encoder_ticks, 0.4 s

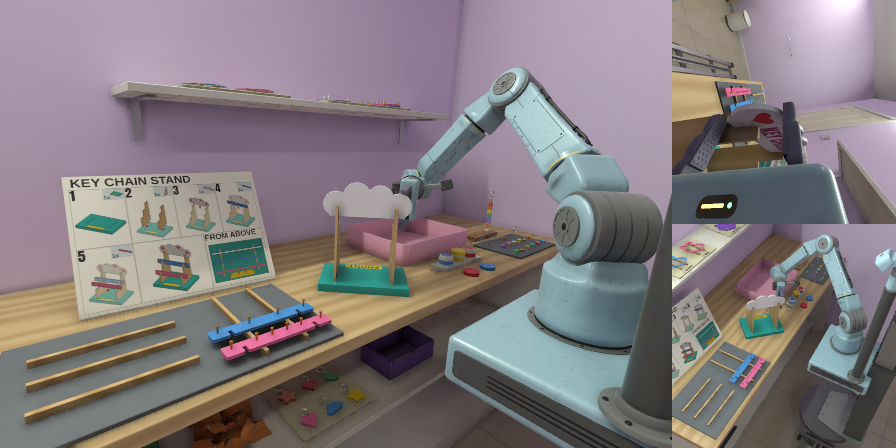R joints 41 51 37 106 -1 117 -91, 447 26 1022, -51 86 0, -2 -2 100, 71. Torso joints 508. Base. Camera -99 691 1151, 74 -62 -24, -64 -77 3
2516,2624,2464,3253,2031,3380,1010,71,508,0,0,2048

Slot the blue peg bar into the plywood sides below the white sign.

2527,2617,2449,3203,2002,3421,1052,71,509,0,0,2048
